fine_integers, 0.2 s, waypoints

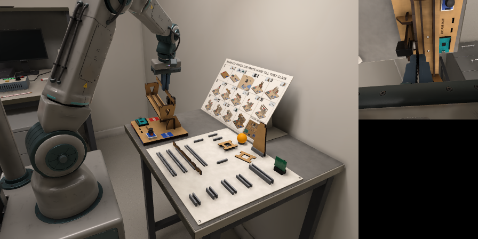R 472 332 1070, 1 21 -98, -100 2 0, 3. Base. Camera 123 -554 1370, 38 82 -43, 90 -43 -1
47174,33247,107000,-20839,21326,2209,309,0,0,0

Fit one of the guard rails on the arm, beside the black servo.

47259,33428,106600,-20838,21318,2214,15,3,0,4
